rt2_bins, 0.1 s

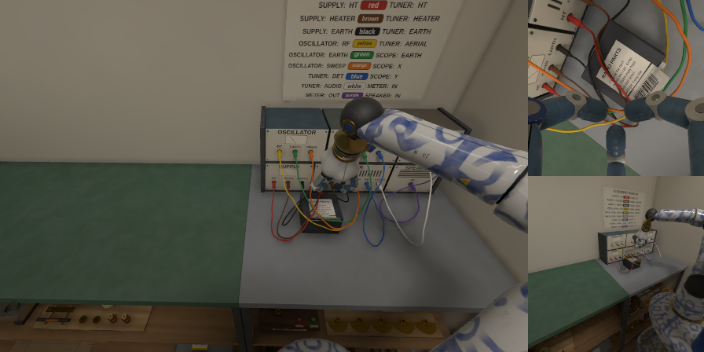R 514 -16 199, 35 0 -94, -94 1 -35, 18, tips 0 -17 132, 15 8 133, -15 9 133. Base. Head 1 39. Camera 26 153 622, 78 2 -63, 2 -100 0

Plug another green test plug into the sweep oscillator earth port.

0 120 116 119 128 138 129 222 128 128 128 128 128 128 128 128 128 128 128 128 128 128
